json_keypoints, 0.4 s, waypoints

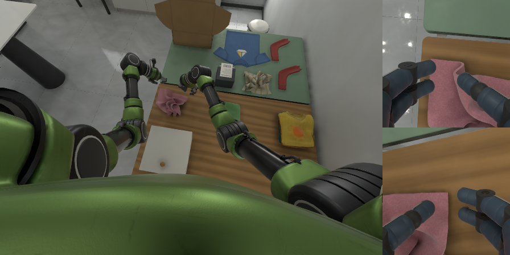R 628 111 76, 15 2 -99, -13 -99 -4, 23, tips 0 -21 145, 12 20 147, -12 20 147. L 651 293 106, 34 -6 -94, -4 -100 5, 23, tips 0 20 146, 12 -19 147, -12 -20 147. Base. Camera 90 10 871, 35 5 -93, 15 -99 0
{"right": {"points": [610.1, 108.5, 194.5, 631.2, 132.1, 76.7, 625.4, 89.1, 75.0], "thumb": [0.0, -20.7, 145.2], "index": [11.5, 20.0, 146.5], "middle": [-11.5, 19.6, 146.7]}, "left": {"points": [610.1, 300.1, 219.1, 649.9, 272.2, 107.3, 651.5, 314.7, 105.4], "thumb": [0.0, 20.3, 145.6], "index": [11.5, -19.3, 146.8], "middle": [-11.5, -19.5, 147.0]}, "base": [0.0, 0.0, 0.000]}

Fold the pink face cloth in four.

{"right": {"points": [604.8, 117.6, 167.9, 618.9, 145.4, 50.0, 609.9, 102.9, 47.0], "thumb": [0.0, -21.0, 145.3], "index": [11.5, 19.9, 146.9], "middle": [-11.5, 20.0, 146.8]}, "left": {"points": [644.7, 321.6, 167.7, 651.5, 292.2, 49.5, 652.1, 335.2, 46.7], "thumb": [0.0, 21.0, 145.7], "index": [11.5, -19.0, 147.1], "middle": [-11.5, -19.3, 147.1]}}
